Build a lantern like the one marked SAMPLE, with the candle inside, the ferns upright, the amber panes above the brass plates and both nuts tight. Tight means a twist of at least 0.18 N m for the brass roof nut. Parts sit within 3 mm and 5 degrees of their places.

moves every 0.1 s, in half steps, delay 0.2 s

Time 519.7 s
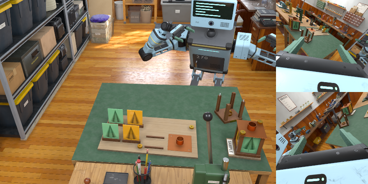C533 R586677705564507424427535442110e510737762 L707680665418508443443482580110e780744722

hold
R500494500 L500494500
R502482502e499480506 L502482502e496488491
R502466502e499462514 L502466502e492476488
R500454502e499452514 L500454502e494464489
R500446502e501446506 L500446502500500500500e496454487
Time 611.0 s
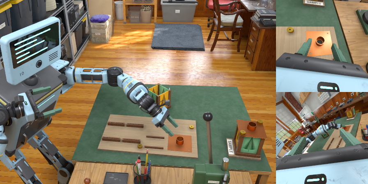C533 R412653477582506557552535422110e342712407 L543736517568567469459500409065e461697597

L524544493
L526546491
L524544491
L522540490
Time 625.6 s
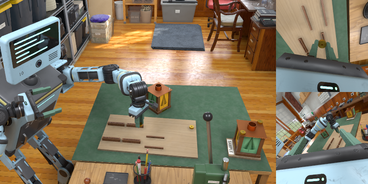C533 R412653477582506557552535422110e341712407 L498722521501600500446500416024e460683589

L506492603500468500500e501498598
L506492603500468502500e492496592
L507494606502466502500
L507494606502466500500
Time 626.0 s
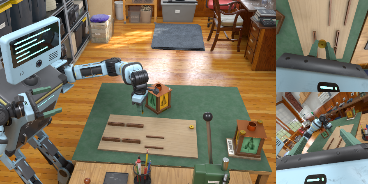C533 R412653477582506557552535422110e342712407 L499720544501600499469500405024e460683610

L508492604500468500500
L508492604500468500500
L507492606500468500500
L506492603500468500500
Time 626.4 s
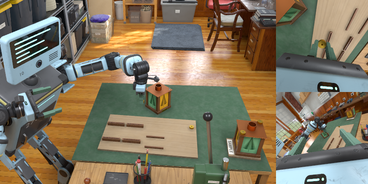C533 R412653477582506557552535422110e342712407 L501719567500600500493500400024e456684628

L506494601502468502500
L506494591502470502500
L506494581500474500500
L505496564500480498500
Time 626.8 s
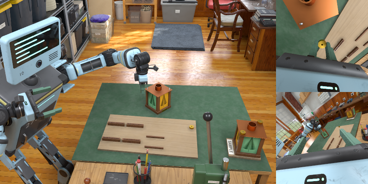C533 R412653477582506557552535422110e342712407 L502717589500600500518500402024e450685641

L503496546500486500500
L502498523
hold
hold
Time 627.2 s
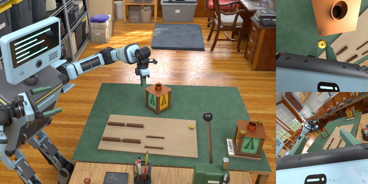C533 R412653477582506557552535422110e342712407 L503716601500600500531500405024e446686647

hold
hold
L514506501e504490493
L528510504e506496489
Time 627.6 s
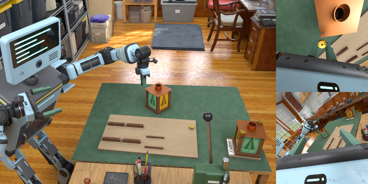C533 R412653477582506557552535422110e342712407 L503716602500600500531500405024e446686647

L529510506500502498500e509502487
L524512505e506504491
Le503498495
hold
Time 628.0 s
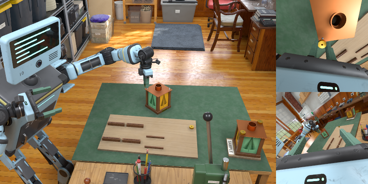C533 R412653477582506557552535422110e342712407 L509719603500600500530500405024e448686644

L500498500
hold
hold
L500502500
L502504500
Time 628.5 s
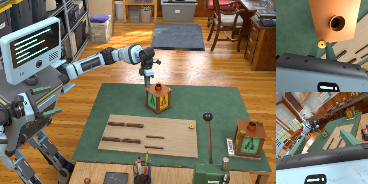C533 R412653477582506557552535422110e342712407 L509719603501600500530500405024e448685644

L502508500
L500510500
L500512500
L500512500
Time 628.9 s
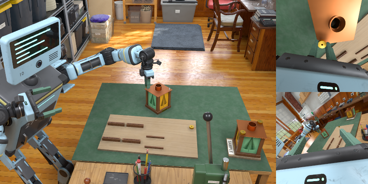C533 R412653477582506557552535422110e342712407 L509720603500600500530500405024e448686644

L500510500
L500508500
L500506500
hold
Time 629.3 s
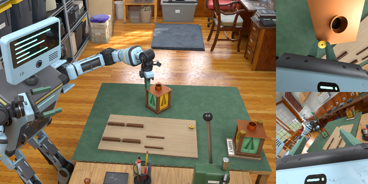C533 R412653477582506557552535422110e342712407 L509722603501600500530500405024e448687645

hold
L500506500500544502500
L500504500500590500500
L500504500500606500500
L500502500502606500500
L500502498502608500500
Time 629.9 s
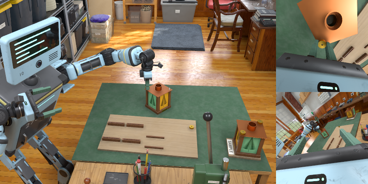C533 R412653477582506557552535422110e342712407 L509722603501600500488500401024e448687645

L500502498500608500500e500498498
L500502498500608500500
L500502498502606500500
L500502498502608500500
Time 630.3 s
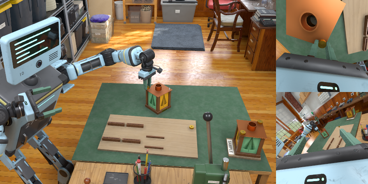C533 R412653477582506557552535422110e342712407 L509722603500600500420500440024e448687645

L499502496500608500500e502498500
L499502496500610500500
L498502498500610500500
L500502498500606500500
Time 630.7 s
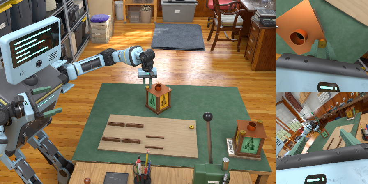C533 R412653477582506557552535422110e341712407 L509722603500600500401500516024e448687644

L500502498500608500500
Re500500498 L498502498500606500500e500496500
L498502500500606500500
L498502500500608500500
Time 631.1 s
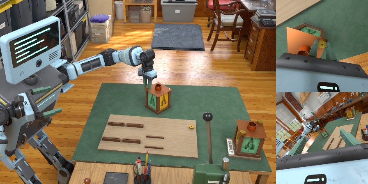C533 R412653477582506557552535422110e341712407 L510722603500600500443500582024e448687644

L498502500502608500500
L498502500502608500500
L498502502502598500500
L498502502502560500500
